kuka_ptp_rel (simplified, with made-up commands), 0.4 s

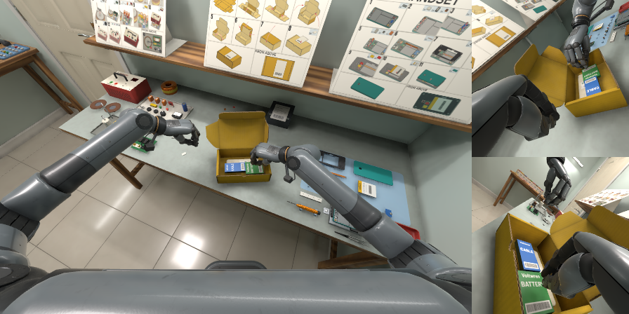R joints 10 39 -32 108 64 -40 -32, 531 -80 862, 19 30 -94, 49 80 35, 0, tips 16 41 123, 24 52 125, 6 50 125, -13 51 121. L joints 24 56 -31 105 89 -50 -37, 568 168 939, 9 -21 -97, -43 87 -23, 0, tips 15 -47 120, 24 -52 125, 6 -51 124, -13 -52 121. Torso joints 725. Base. Head 0 54. Camera 122 0 1470, 58 0 -81, 0 -100 0

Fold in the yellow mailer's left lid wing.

R: PTP_REL {A1 -0.07, A2 -1.01, A3 -0.78, A4 -2.17, A5 0.59, A6 1.60, A7 -1.62}
L: PTP_REL {A1 2.19, A2 -0.96, A3 1.82, A4 -5.61, A5 5.37, A6 -3.54, A7 -6.45}
L: SET_thumb({thumb_x -2.7, thumb_y 16.0, thumb_z 6.0})
L: SET_index({index_x 1.1, index_y -9.7, index_z 5.0})
L: SET_middle({middle_x 0.0, middle_y -6.0, middle_z 3.2})
